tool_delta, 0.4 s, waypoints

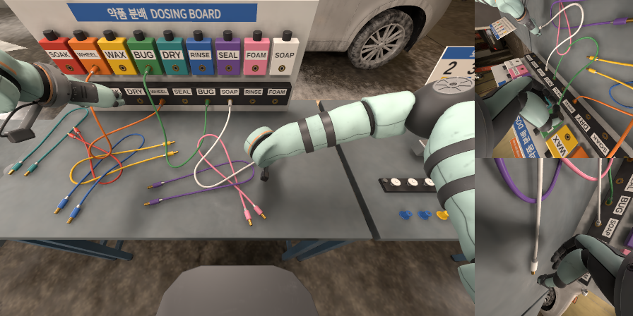R 128 446 377, 73 60 34, -58 27 77, 21, tips 13 11 105, 16 47 92, 4 42 96. L -301 254 346, -41 60 69, -91 -27 -31, 0, tips 15 -31 91, 15 -47 92, 5 -36 63. Base. Head 0 45. Camera 1329, 0 81 59, 100 0 0

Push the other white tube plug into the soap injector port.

R510503516498499498503t500500500i500501500m500507509 L500500500500500500500t500500500i500500500m500500500 B500500500
